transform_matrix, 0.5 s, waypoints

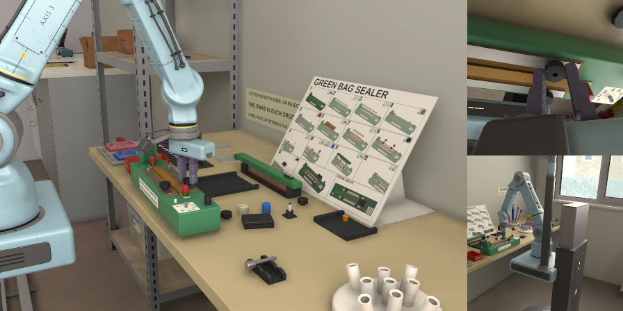R 437 -42 81, 0 0 -100, 39 -92 0, 23. Base. Camera 79 -977 417, 44 85 -28, 89 -46 0
matrix: 0.920 0.392 0.003 0.437 0.392 -0.920 0.002 -0.042 0.003 0.000 -1.000 0.081; gripper: 0.023
base: 0.000 0.000 0.000

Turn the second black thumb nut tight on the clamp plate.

matrix: 0.728 -0.685 0.003 0.450 -0.685 -0.728 -0.002 -0.043 0.003 -0.001 -1.000 0.080; gripper: 0.000
